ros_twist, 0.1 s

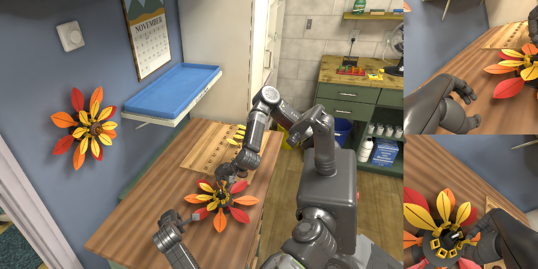R 443 11 85, 0 -6 -100, 99 -16 1, 0, tips 16 37 124, 17 56 125, 7 45 63, -10 43 56, -22 42 50. L 533 249 63, -8 -37 -93, -78 60 -17, 26, tips 15 -26 124, 24 -68 126, 6 -67 125, -10 -40 66, -21 -39 60. Base. Camera 145 752 920, 38 -73 -57, -90 -42 -6

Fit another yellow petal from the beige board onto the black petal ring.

right_twist: {linear: {x: -0.004, y: -0.005, z: -0.016}, angular: {x: 0.01, y: 0.02, z: -0.02}}
right_gripper: {position: 0.000}
right_thumb: {thumb_x: 0.000, thumb_y: 0.000, thumb_z: 0.000}
right_index: {index_x: 0.000, index_y: 0.000, index_z: 0.000}
right_middle: {middle_x: 0.000, middle_y: 0.000, middle_z: 0.000}
right_ring: {ring_x: 0.000, ring_y: 0.000, ring_z: 0.000}
right_little: {little_x: 0.000, little_y: 0.000, little_z: 0.000}
left_twist: {linear: {x: 0.000, y: 0.000, z: 0.000}, angular: {x: 0.00, y: 0.00, z: 0.00}}
left_gripper: {position: 0.026}
left_thumb: {thumb_x: 0.000, thumb_y: 0.000, thumb_z: 0.000}
left_index: {index_x: 0.000, index_y: 0.000, index_z: 0.000}
left_middle: {middle_x: 0.000, middle_y: 0.000, middle_z: 0.000}
left_ring: {ring_x: 0.000, ring_y: 0.000, ring_z: 0.000}
left_little: {little_x: 0.000, little_y: 0.000, little_z: 0.000}
cmd_vel: {linear: {x: 0.000, y: 0.000}, angular: {z: 0.00}}
